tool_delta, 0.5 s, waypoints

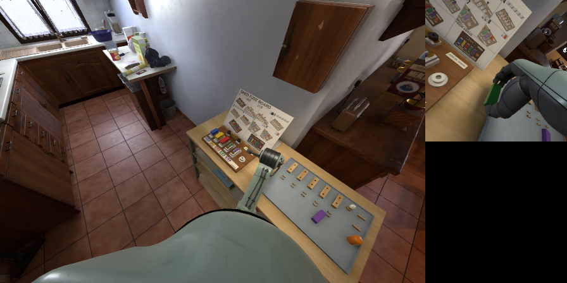R 304 701 413, 0 100 0, 72 0 69, 63, tips 19 16 149, 31 99 150, 8 98 150, -14 51 67. Base. Camera 1614, 0 76 65, 100 0 0

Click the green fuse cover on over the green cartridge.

R685495479500500507485t501526496i499490500m500484497r500500500 B500500500
